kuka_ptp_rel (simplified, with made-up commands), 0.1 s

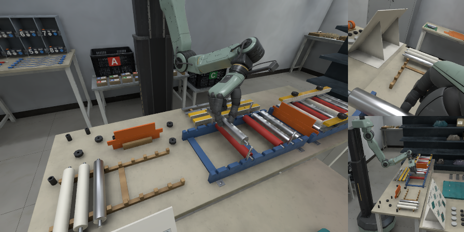R joints -13 17 99 -47 -104 96, 637 -40 154, 34 -9 -94, -7 -99 7, 13, tips 22 34 149, 22 78 150, 8 54 76, -13 52 67. Torso joints 720. Base. Camera 937 -402 487, -71 38 -59, 46 89 2

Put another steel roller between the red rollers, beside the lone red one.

PTP_REL {A1 -2.21, A2 0.93, A3 -2.43, A4 0.58, A5 -0.65, A6 3.16}
GRIP(0.0)
